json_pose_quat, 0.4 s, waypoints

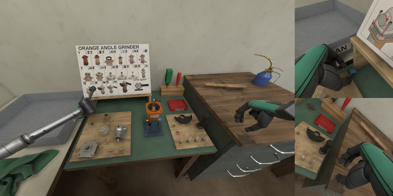R 378 -363 204, 0 0 -100, 100 3 0, 24, tips 15 27 125, 24 66 125, 6 66 126, -10 40 66, -22 39 59. L 589 370 43, 50 0 -86, -7 -100 -4, 13, tips 15 -27 125, 15 -66 125, 6 -44 74, -10 -40 66, -21 -39 60. Base. Head 0 31. Camera 154 0 517, 77 0 -64, 0 -100 0
{"right": {"position": [0.378, -0.363, 0.204], "rotation": [0.000, 0.697, 0.717, 0.003], "gripper": 0.024, "thumb": [0.015, 0.027, 0.125], "index": [0.024, 0.066, 0.125], "middle": [0.006, 0.066, 0.126], "ring": [-0.010, 0.040, 0.066], "little": [-0.022, 0.039, 0.059]}, "left": {"position": [0.589, 0.370, 0.043], "rotation": [0.009, -0.965, 0.037, -0.261], "gripper": 0.013, "thumb": [0.015, -0.027, 0.125], "index": [0.015, -0.066, 0.125], "middle": [0.006, -0.044, 0.074], "ring": [-0.010, -0.040, 0.066], "little": [-0.021, -0.039, 0.060]}, "base": [0.000, 0.000, 0.000], "head": [0.000, 0.549]}

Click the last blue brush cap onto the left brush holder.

{"right": {"position": [0.377, -0.363, 0.204], "index": [0.024, 0.066, 0.126], "middle": [0.007, 0.066, 0.126], "little": [-0.021, 0.039, 0.059]}, "left": {"position": [0.598, 0.377, 0.035], "rotation": [0.002, -0.961, -0.002, -0.276], "little": [-0.021, -0.039, 0.059]}}
